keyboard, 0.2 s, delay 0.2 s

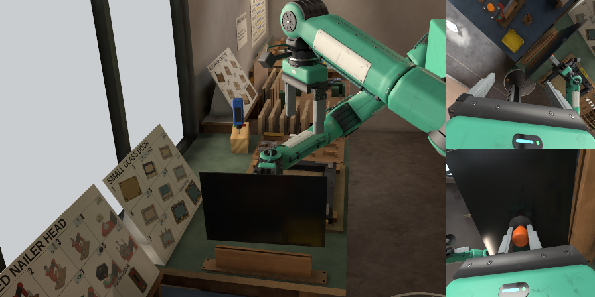R 69 635 1062, -19 5 -98, 1 100 5, 28. L 151 355 933, 1 100 0, -33 0 94, 110. Base. Camera 821, -2 41 91, 100 6 0

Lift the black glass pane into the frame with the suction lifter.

R> d9 f3 w25 i5 q6 x28
